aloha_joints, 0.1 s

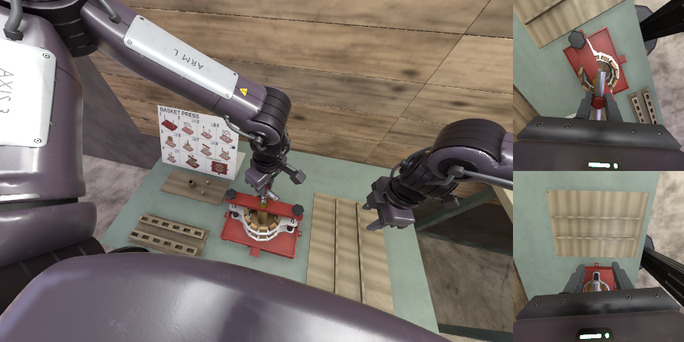R joints 116 58 -122 125 -75 6 58, 391 -238 302, 0 0 -100, -99 -11 0, 50. L joints 124 18 -126 117 -54 18 -115, 399 64 312, 0 0 -100, -87 50 0, 23. Torso joints 855. Base. Camera 126 17 791, 56 15 -82, 26 -97 0
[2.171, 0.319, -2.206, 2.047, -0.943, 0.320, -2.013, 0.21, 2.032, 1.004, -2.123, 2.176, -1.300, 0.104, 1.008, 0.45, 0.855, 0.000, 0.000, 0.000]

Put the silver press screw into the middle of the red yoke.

[2.178, 0.319, -2.203, 2.050, -0.949, 0.318, -2.011, 0.57, 2.030, 1.004, -2.124, 2.175, -1.299, 0.102, 1.008, 0.45, 0.856, 0.000, 0.000, 0.000]
